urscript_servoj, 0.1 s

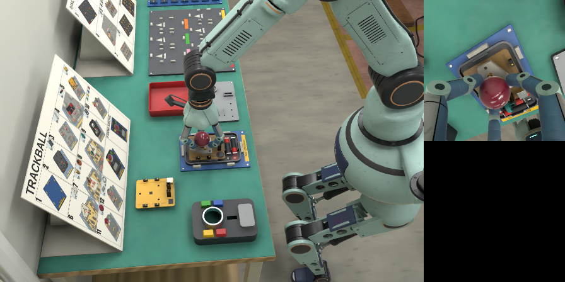R joints -7 23 107 -2 40 151, 442 59 52, -1 0 -100, -80 -61 1, 39, tips 0 -27 146, 24 14 146, -24 14 146. Torso joints 189. Base. Camera 385 809 972, 3 -63 -78, -100 -5 1
servoj([-0.1267, 0.3948, 1.8714, -0.0366, 0.7015, 2.6428])
rq_move(186)
set_thumb([0.000, -0.027, 0.146])
set_index([0.024, 0.014, 0.146])
set_middle([-0.024, 0.014, 0.146])
set_torso([0.189])
set_base([0.000, 0.000, 0.0000])

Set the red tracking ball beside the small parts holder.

rq_move(216)
set_thumb([0.000, -0.016, 0.143])
set_index([0.011, 0.006, 0.141])
set_middle([-0.011, 0.007, 0.141])
set_base([0.000, 0.000, 0.0001])
